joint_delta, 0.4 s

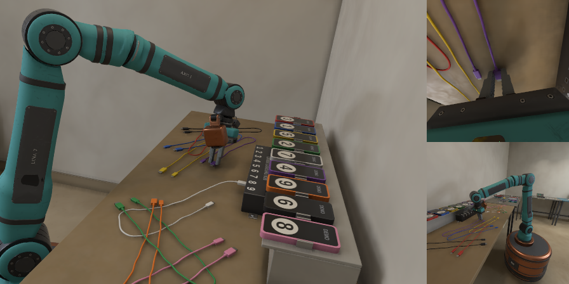R joints -28 7 106 -9 80 147, 601 246 20, -12 -23 -96, 89 -45 0, 15. Camera 495 -807 513, 8 92 -37, 99 -5 10

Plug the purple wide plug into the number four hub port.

R491479484467508333485
